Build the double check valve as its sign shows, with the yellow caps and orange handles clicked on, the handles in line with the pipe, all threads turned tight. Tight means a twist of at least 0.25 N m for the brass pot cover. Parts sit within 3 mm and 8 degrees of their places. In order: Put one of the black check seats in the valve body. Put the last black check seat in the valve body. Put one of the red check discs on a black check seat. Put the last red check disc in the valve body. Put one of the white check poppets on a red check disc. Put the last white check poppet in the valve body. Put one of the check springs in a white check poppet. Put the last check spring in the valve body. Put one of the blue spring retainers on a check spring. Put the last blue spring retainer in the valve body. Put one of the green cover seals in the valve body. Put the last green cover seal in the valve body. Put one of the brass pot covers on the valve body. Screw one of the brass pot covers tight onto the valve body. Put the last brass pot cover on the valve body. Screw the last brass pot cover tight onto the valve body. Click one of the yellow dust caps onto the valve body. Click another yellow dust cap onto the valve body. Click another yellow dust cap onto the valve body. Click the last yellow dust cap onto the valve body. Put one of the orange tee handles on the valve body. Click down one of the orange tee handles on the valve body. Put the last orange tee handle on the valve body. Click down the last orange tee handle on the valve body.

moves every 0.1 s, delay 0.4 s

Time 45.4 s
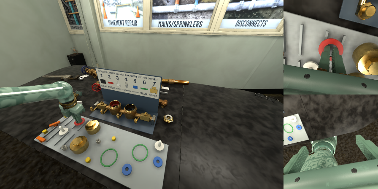C536 R577529272500600501594500466110e627510236 L410618345500600501595500469007e383541282 E506536

L546481509
L551493509
L552499508
L552500508e535493522
L552500509
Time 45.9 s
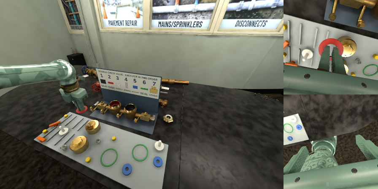C536 R577529272500600501594500466110e627510236 L423597347500600501595500469007e386530284 E506536

L553499509
L552500509
L551501509
L550500508
L546500508
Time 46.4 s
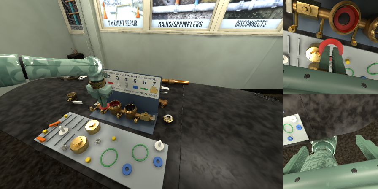C536 R577529272500600501594500466110e627510236 L452596352500600500595500469007e405526297 E506536

L535500506
L523500504
L512499501
hold
L499499500
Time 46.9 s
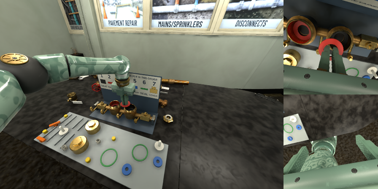C536 R577529272500600501594500466110e627510236 L479597357500600499595500469007e429528305 E506536

hold
hold
hold
L499509499e501500500
L499518499e501505501
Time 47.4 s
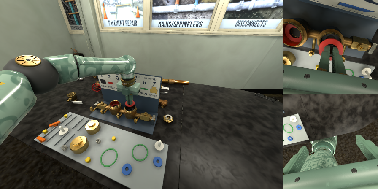C536 R577529272500600501594501466110e627510236 L483596358500600500595500469007e435529306 E506536

L500517499
L500514499
L499515499
L500517499
L500514500
L500510499
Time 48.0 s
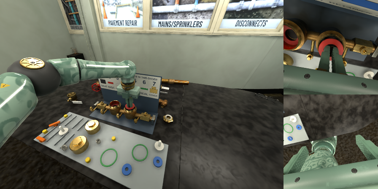C536 R577528272500600501594501466110e627509236 L483602357500600500595500469007e435531306 E506536

L500505499
hold
hold
L500500500500500500495
hold
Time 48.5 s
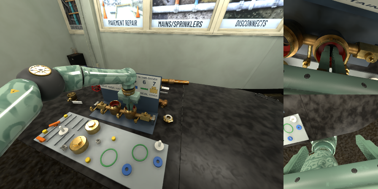C536 R577528272500600501594501466110e627509236 L483611357500600500595500469007e436536307 E506536

hold
hold
hold
hold
L499485499
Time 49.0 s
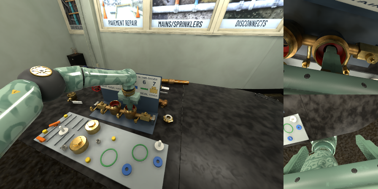C536 R577528272500600501594501466110e627509236 L483611357500600500595500469000e436536307 E506536

L501470498
L509465488
L519470477
L526482469
L530493464e511482496
L531498462
L532500460
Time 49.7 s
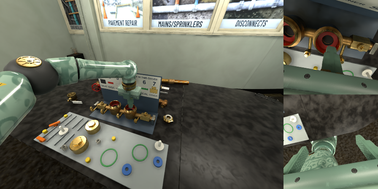C536 R577528272500600501594500466110e627509236 L486599354500600500595500469000e435530306 E506536

L532500461500500500500
L533501461
L532502461
L531505462
L527513467
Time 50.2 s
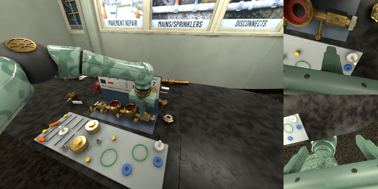C536 R577528272500600501594500466110e627509236 L505596331500600501595500469000e443519303 E506536

L521521474
L512522485
L505518493
L501510498
hold
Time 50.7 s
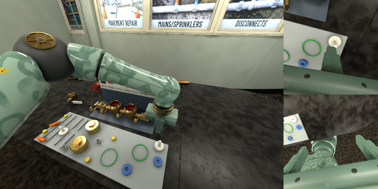C536 R577528272500600501594500466110e627509236 L520601314500600500595501469000e453518301 E506536

hold
hold
L499500499500500500526
L499501498
L499502497
L499504497
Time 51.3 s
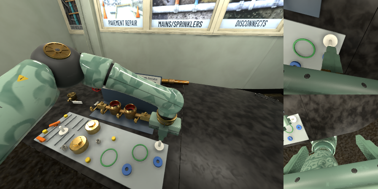C536 R577528272500600501594501466110e627509236 L522607311500600500595500469000e457522302 E506536

L499514498
L500524499
L500522500
L500515500
hold
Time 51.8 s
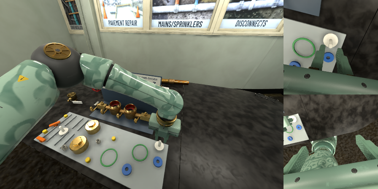C536 R577528272500600501594501466110e627510236 L522608310500600500595500469026e457523302 E506536

L500501499
hold
hold
L499500500500500500480
hold
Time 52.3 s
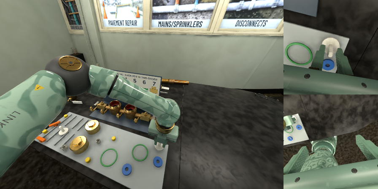C536 R577528272500600501594501466110e627509236 L522618310500600500595500469026e459529303 E506536

L500499500
hold
hold
hold
L500484499
L499467500e496477495
